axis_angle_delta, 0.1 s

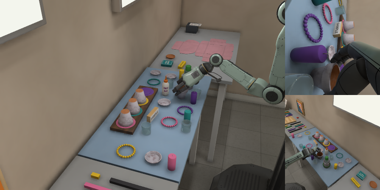R 551 -8 882, 56 -25 -79, 41 91 0, 93, tips 19 0 149, 31 112 150, 8 112 150, -13 48 80. Base. Camera 151 1353 1699, 38 -77 -52, -90 -44 -1

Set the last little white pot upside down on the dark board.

position: 0.0 0.0 0.0; gripper: 7.6; thumb: 0.0 1.0 0.0; index: 0.0 -1.0 0.0; middle: 0.0 -1.0 0.0; ring: 0.0 0.0 -0.1
base: 0.0 0.0 0.0
